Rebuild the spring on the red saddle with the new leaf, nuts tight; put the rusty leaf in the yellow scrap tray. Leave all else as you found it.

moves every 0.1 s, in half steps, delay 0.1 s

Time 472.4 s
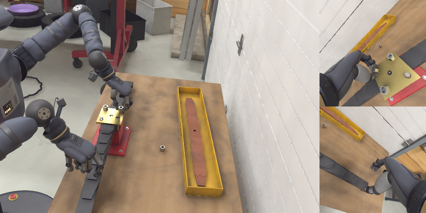C532 R458670425500600500600500490061t515509625i524585626m506585626r490540566l478539560e379647372 L474684533500600500407500536011t515466624i524438625m506440625r490459557l479459552e419618616

L501498497500580500500t502485495i499507498m500505498r500499499l500499499
L501498497500578500500t502486496e508562525
L501498497500580500500t502485495r500498499e520580517
L501500497500584500500t503482494i499508498m500505498e530590503
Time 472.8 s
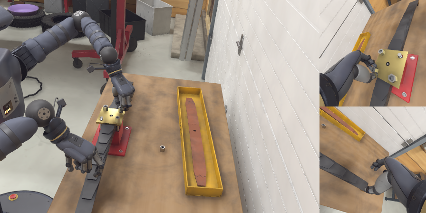C532 R458670425500600500599500490061t515509625i524585626m506585626r490540566l478539560e379647372 L475684533500600500442500581012t515466624i524438625m506441625r490458556l478458551e420630621

L499500498500588500500t502484495i499507498e539588485
L499500498500596500500t502482493i498508497
L499500498501608502500t502480492i498510496m500506497
L499500498501616502500t502482494i498509497m500505498
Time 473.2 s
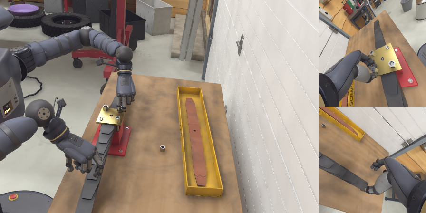C532 R458670425500600500599500490061t515509625i524585626m506585626r490540566l478539560e379647372 L475684534501600500504500600011t516466624i524438625m506441625r490457556l478458550e429644615

L498500496500616500500t502481493i498511496m500507497
L498500496500616500500e558494401
L496500497503616501500t501481493
L497498499504610500500e539486404
